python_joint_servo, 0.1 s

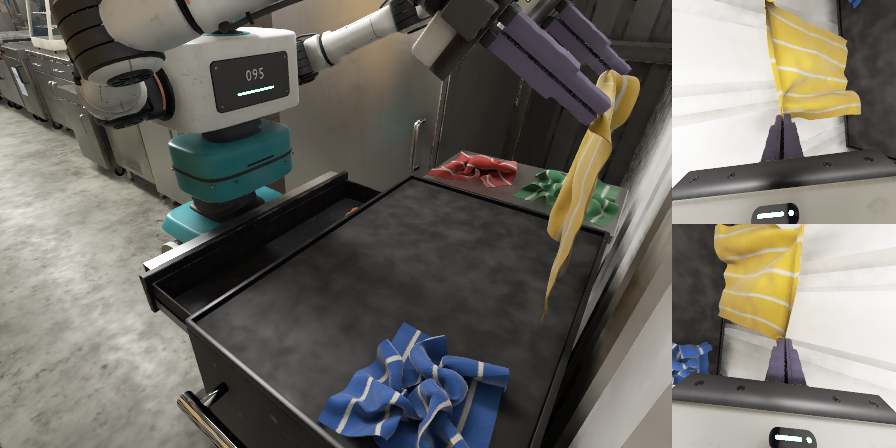R joints 113 22 -90 62 -104 60 -49, 750 -111 1294, 81 18 -56, 57 0 82, 2. L joints 116 22 -94 63 -102 57 -47, 749 108 1294, 81 -18 -55, -56 1 -83, 3. Torso joints 401. Base. Camera 780 -538 1382, -52 67 -53, 79 61 0
right.servo_j([1.980, 0.379, -1.565, 1.090, -1.813, 1.045, -0.850])
right.gripper.move(0.002)
left.servo_j([2.018, 0.380, -1.639, 1.108, -1.776, 1.002, -0.823])
left.gripper.move(0.003)
torso.move(0.401)
base.move(0.000, 0.000, 0.000)

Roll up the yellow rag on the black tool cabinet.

right.servo_j([1.978, 0.372, -1.569, 1.081, -1.827, 1.033, -0.842])
right.gripper.move(0.000)
left.servo_j([2.013, 0.369, -1.637, 1.082, -1.776, 0.994, -0.836])
left.gripper.move(0.000)
